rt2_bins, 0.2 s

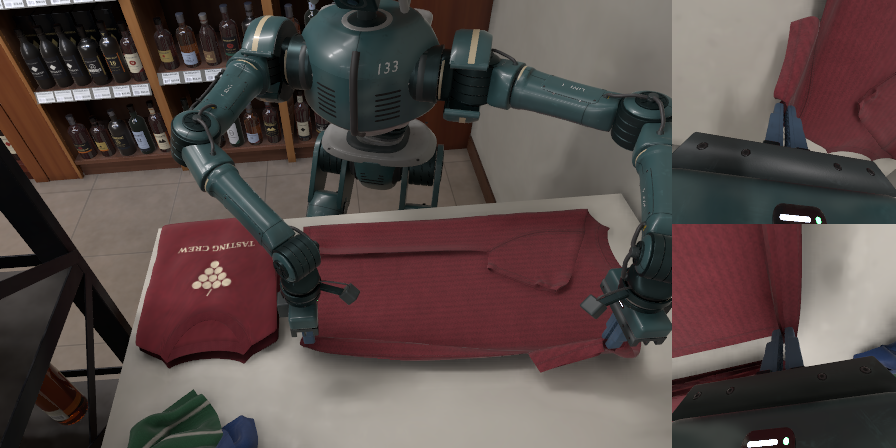R 543 0 853, 8 2 -100, 94 32 8, 5. L 470 511 919, 1 0 -100, -95 -31 -1, 5. Base. Camera 982 224 1678, -64 -22 -73, -26 96 -6

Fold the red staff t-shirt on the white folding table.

0 123 126 132 129 123 128 240 114 123 139 129 126 128 242 128 128 128
